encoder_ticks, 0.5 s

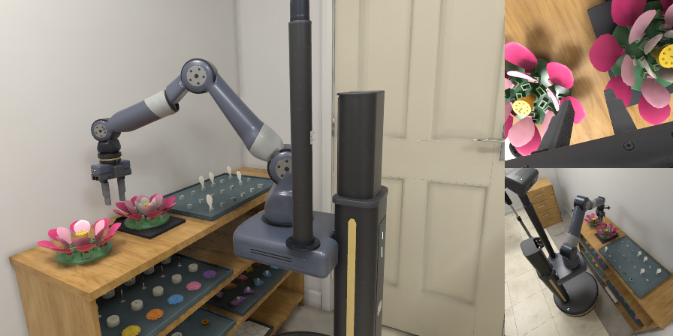R joints -28 47 64 1 69 32, 545 261 135, -1 2 -100, -8 -100 -2, 40. Torso joints 478. Base. Camera -411 939 468, 52 -82 -22, -85 -53 -4
1731,2579,2773,2061,2837,2410,40,478,0,0,2048

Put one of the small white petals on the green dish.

1902,2493,2924,2054,2781,2235,40,478,0,0,2048
